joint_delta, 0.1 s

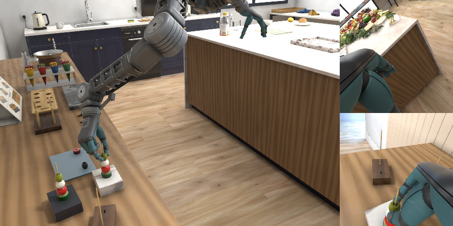R joints -23 59 -117 89 -20 -84 -97, -275 -519 117, 35 -20 -91, -50 -87 0, 7, tips 15 33 124, 15 63 125, 7 45 62, -11 43 56. L joints 60 24 -77 117 28 -98 81, 459 -7 379, 0 0 -100, -100 0 0, 96, tips 15 12 123, 21 -106 124, 4 -106 125, -13 -107 122. Torso joints 590. Base. Camera -175 -1371 632, 14 90 -41, 99 -17 -4

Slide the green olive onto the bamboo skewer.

R500500500499500501500506t500495500i500505500m500500500r500500500
